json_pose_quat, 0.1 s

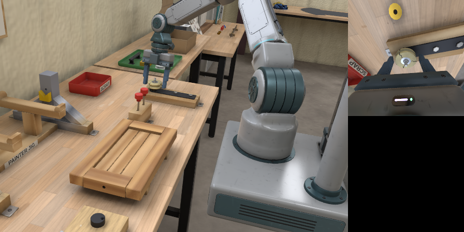R 477 -351 57, 3 20 -98, -99 15 0, 70. Base. Camera 133 819 514, 19 -88 -44, -96 -25 8
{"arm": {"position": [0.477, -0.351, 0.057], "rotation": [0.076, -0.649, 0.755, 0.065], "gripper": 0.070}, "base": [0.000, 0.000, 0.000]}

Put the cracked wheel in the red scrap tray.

{"arm": {"gripper": 0.044}}
